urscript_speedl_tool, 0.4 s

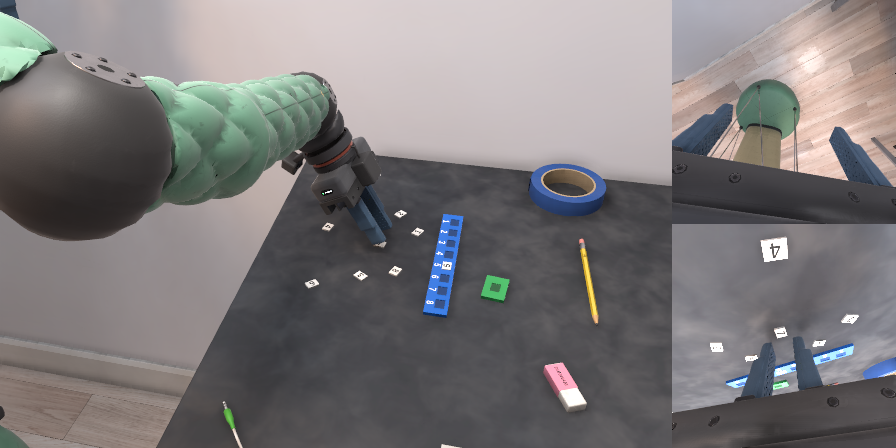R 49 600 810, 48 87 -13, 34 -6 94, 22. L -473 326 969, 0 100 0, 59 0 -81, 110. Camera 1390, -1 59 81, 100 2 0

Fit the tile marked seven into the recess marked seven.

speedl(in_tool([0.013, -0.002, 0.021, 0.00, 0.00, 0.00]), a=5) # right
rq_move(205) # right
speedl(in_tool([0.000, 0.000, 0.000, 0.00, 0.00, 0.00]), a=5) # left
rq_move(0) # left
